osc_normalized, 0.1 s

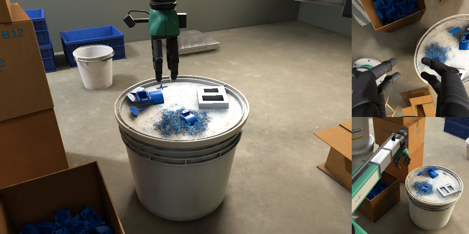R 733 255 679, -1 1 -100, 96 -26 -1, 50, tips 18 -35 147, 18 31 147, -18 31 147, -18 -31 147. Camera 86 497 966, 78 -33 -53, -39 -92 -1

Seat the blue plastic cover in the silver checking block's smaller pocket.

[0.129, -0.127, 0.000, -0.008, -0.002, -0.244, 0.35, 0.000, -0.011, 0.013, 0.000, 0.088, 0.025, 0.000, 0.088, 0.025, 0.000, -0.088, 0.025]
